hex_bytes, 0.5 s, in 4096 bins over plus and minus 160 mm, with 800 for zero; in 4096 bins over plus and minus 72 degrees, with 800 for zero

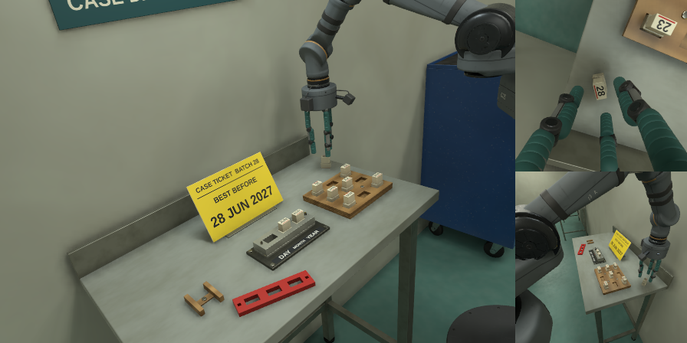R 139 463 1068, 0 100 0, 26 0 -97, 46. Base. Camera 529, -6 43 90, 99 15 0

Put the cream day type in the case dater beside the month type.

8047FD9567FC802803ED5800800800
